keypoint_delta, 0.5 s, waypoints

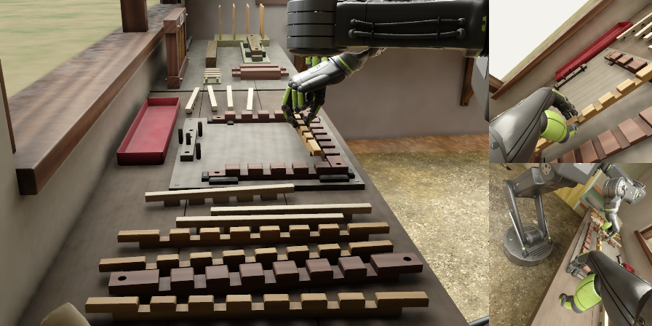R 213 295 1403, 0 100 0, 5 0 -100, 43, tips 15 18 124, 24 75 125, 7 76 125, -10 40 66, -21 39 59. L 117 318 1076, -15 99 3, 99 15 4, 9, tips 15 -33 124, 24 -58 126, 6 -57 126, -10 -43 56, -22 -42 50. Base. Camera 378, 0 36 93, 100 1 0

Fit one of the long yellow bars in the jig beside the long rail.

R500500500500500504500500495t500500500m500500500r500500500l500500500 L497504500495499499514503501t501487496i498505498m500508497r500500500l501500500 B500500500
